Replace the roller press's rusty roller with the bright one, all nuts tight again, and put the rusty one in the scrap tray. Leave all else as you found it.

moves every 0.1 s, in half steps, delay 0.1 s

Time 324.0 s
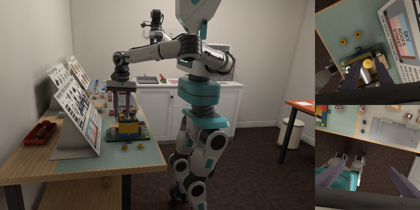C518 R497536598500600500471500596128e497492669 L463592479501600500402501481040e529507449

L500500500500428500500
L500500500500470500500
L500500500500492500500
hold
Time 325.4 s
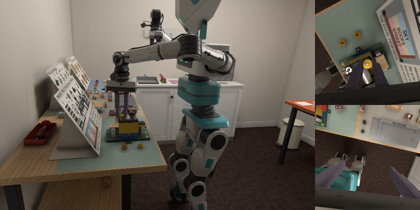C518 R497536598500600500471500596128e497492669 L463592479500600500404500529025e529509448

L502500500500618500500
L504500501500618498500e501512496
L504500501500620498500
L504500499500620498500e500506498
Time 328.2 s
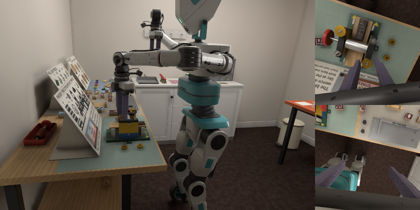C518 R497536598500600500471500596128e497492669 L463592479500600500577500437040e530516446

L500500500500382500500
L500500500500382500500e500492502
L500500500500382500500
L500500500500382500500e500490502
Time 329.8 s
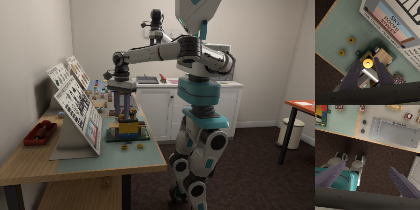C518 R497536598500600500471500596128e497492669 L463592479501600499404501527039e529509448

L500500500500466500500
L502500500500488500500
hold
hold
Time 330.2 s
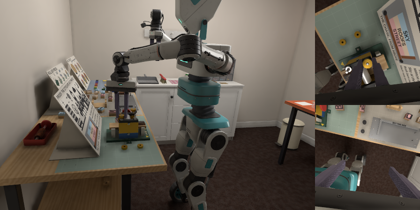C518 R497536598500600500471500596128e497492669 L463592479500600500400500504026e529508448

hold
hold
L502500498500552498500
L502500498500602498500e501510496
L502500498500618500500
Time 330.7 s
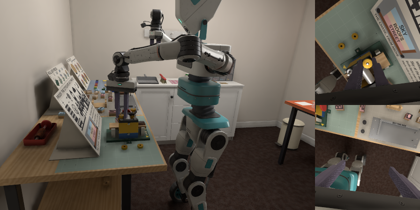C518 R497536598500600500471500596128e498492669 L463592479500600500408500540026e529510448

L502500498500618500500e501508496
L502500498500618498500
L502500498500618498500
L502500498500618498500e500508498
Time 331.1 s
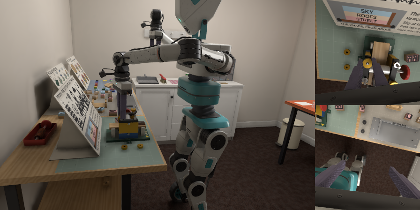C518 R497536598500600500471500596128e497492669 L463592479500600500474500597025e530512447

L502500498500618500500
L502500498500618500500
L502500498500618498500e500504500
L502500498500620498500
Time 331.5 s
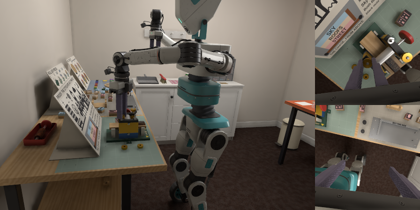C518 R497536598500600500471500596128e497492669 L463592479500600500550500587025e530514446

L502500498500620500500
L502500498500618500500e500506498
L502500498498618500500
L502500498498618500500
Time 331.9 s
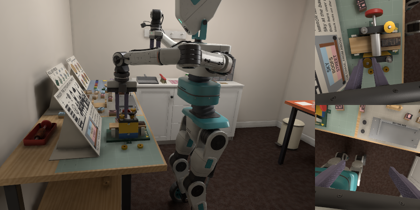C518 R497536598500600500471500596128e497492669 L463593479500600500600500504025e530516446

L502500498500618498500e502504498
L502500498500618498500
L502500498500618500500
L502500498500618500500e500506498
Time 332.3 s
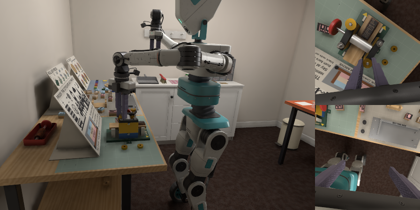C518 R497536598500600500471500596128e498492669 L463593479500600500565500424025e530518445

L502500498500610500515
L502500498500570500500
hold
hold
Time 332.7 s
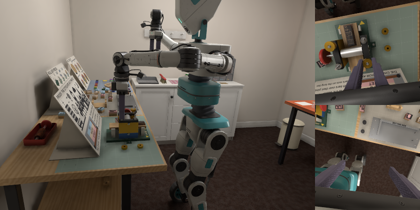C518 R497536598500600500471500596128e497492669 L463593479500600500517500401026e530518445

hold
hold
L498500500500492500500
L500500500500450500500
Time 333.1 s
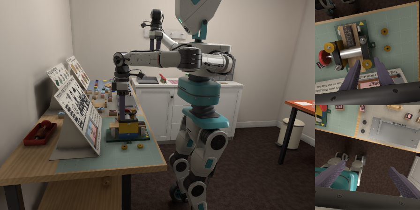C518 R497536598500600500471500596128e497492669 L463593479500600500518500402040e530518445

L500500500500406500500e497490504
L500500500500386500500
L500498500498382500500
L500500500500382500500e495494503
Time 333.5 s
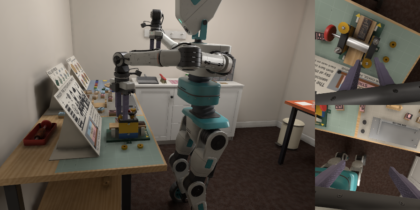C518 R497536598500600500471500596128e497492669 L463593479500600500577500436040e530517445

L500500500500382500500
L500500500500380500500e500490502
L500500500500380500500
L500500500500382500500
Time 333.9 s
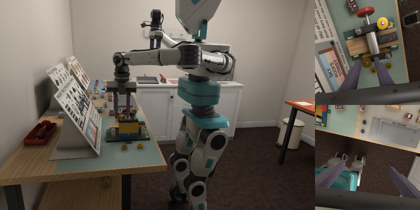C518 R497536598500600500471500596128e497492669 L463593479500600500598500521040e530516446

L500500500500382500500e497492504
L500500500498382500500
L500498500498382500500e499488504
L500500502500382500500
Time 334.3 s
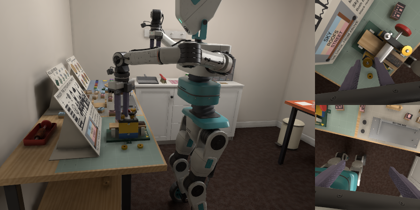C518 R497536598500600500471500596128e497492669 L463592479500600499534501594040e530513446

L500500500500382500500e499488504
L500500500500382500500
L500500500500382500500
L500500500500382500500e502488502
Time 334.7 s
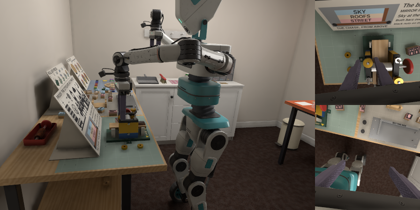C518 R497536598500600500471500596128e497492669 L463593479501600500448501585040e529512447

L500500500500382502500
L500500500500382502500
L500500500500382500500e499486506
L500500500500382500500
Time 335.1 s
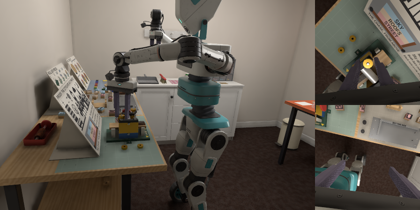C518 R497536598500600500471500596128e497492669 L463593479500600500403500524040e530510447

L500500500500382500500
L500500500500382500500e499486506
L500500500500388500460
L500500502500426500500
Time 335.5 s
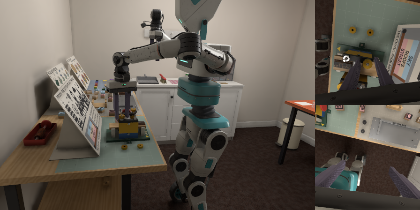C518 R497536598500600500471500596128e497492669 L463593479501600500421500439040e529507449

L500500500500470500500
L500500500500492500500
hold
hold
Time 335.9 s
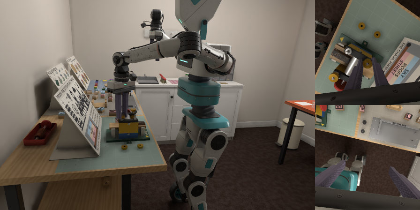C518 R497536598500600500471500596128e497492669 L463593479501600500438500422025e529506449

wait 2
L500500500500550500500e500504498
L500500500500600500500
L500500500500616500500e501508496
L502500500500618500500
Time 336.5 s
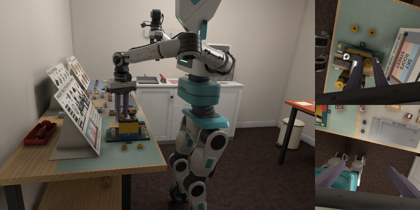C518 R497536598500600500471500596128e497492669 L463593479501600500409500460025e529507449

L502500500500618500500
L502500500500618500500e503510494
L502500500500618498500
L502500500500618498500
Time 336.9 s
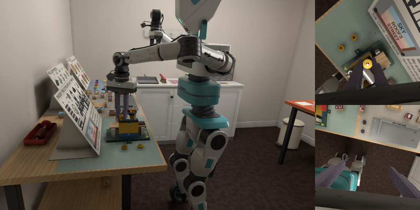C518 R497536598500600500471500596128e497492669 L463593479500600499407500536025e529509448

L504500501500618498500e501512496
L504500501500618498500
L504500499500618498500e500506498
L504500499500618498500
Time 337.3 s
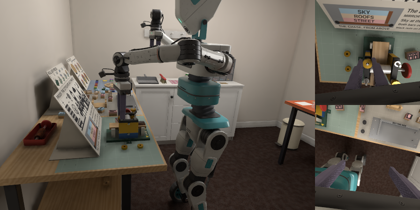C518 R497536598500600500471500596128e497492669 L463593479500600499470500595025e530512447

L504500499500618498500
L504500499500618498500e500508498
L505500497498618498500
L505500497498618498500
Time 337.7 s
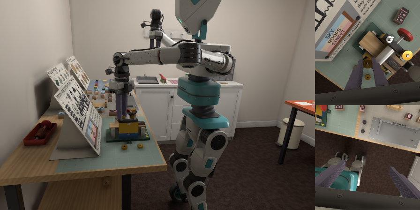C518 R497536598500600500471500596128e498492669 L463593479500600500565500576025e530515446

L505500497498618498500e500502500
L503500496498618498500
L503500496498618498500
L503500496500618500500e500506498
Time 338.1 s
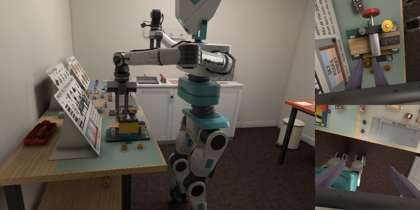C518 R497536598500600500471500596128e498492669 L463593479500600500600500497025e530517446

L503500496500616500500
L501500496500616500500
L501500496500618500500e498506500
L501500496500610500500
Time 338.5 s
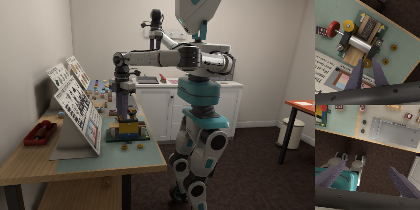C518 R497536598500600500471500596128e497492669 L463593479500600500561500421025e530518445

L501500496498570500500
L500500498498528500500
hold
hold
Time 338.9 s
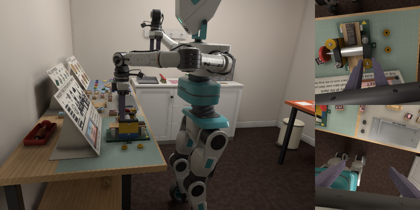C518 R497536598500600500471500596128e497492669 L463593479500600500525500403025e530519445

L502500498500504500517
hold
hold
hold
hold
